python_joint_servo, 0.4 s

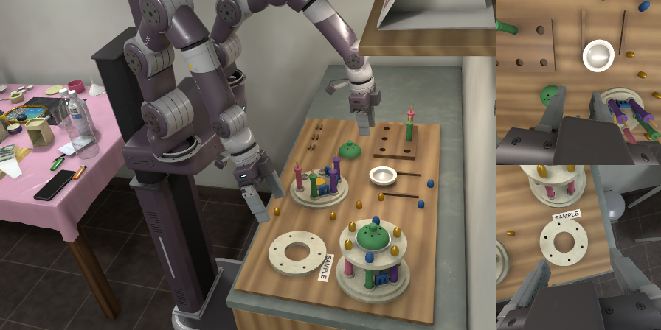R joints 22 -3 32 132 0 -5 -20, 348 -305 197, 37 -15 -92, -7 -99 13, 94. L joints -10 30 26 83 1 34 -1, 517 105 163, 12 -3 -99, -18 -98 1, 39. Torso joints 804. Base. Camera 673 -1109 944, -34 74 -58, 94 31 -14
right.servo_j([0.382, -0.047, 0.555, 2.305, 0.006, -0.081, -0.346])
right.gripper.move(0.094)
left.servo_j([-0.177, 0.526, 0.446, 1.447, 0.016, 0.598, -0.018])
left.gripper.move(0.039)
torso.move(0.804)
base.move(0.000, 0.000, 0.000)

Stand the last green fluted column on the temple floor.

right.servo_j([0.384, -0.048, 0.555, 2.306, 0.006, -0.081, -0.347])
left.servo_j([0.025, 0.741, 0.365, 1.206, -0.005, 0.638, 0.005])
